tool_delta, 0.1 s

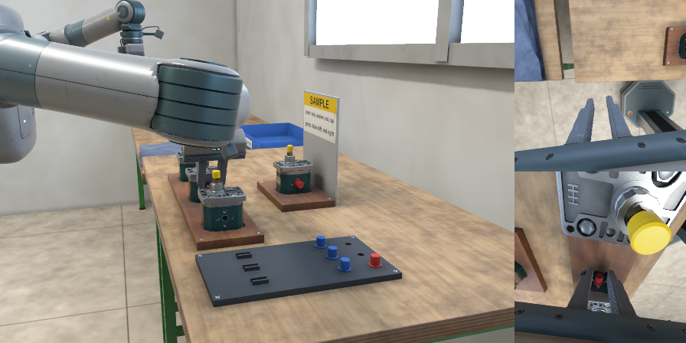R -111 321 1072, -13 87 48, -96 0 -26, 28. L -384 155 1572, 0 100 0, 38 0 -92, 25. Base. Camera 368, 0 25 97, 100 1 0

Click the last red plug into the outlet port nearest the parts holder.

R499500495499501498500 L500500500 B500500500
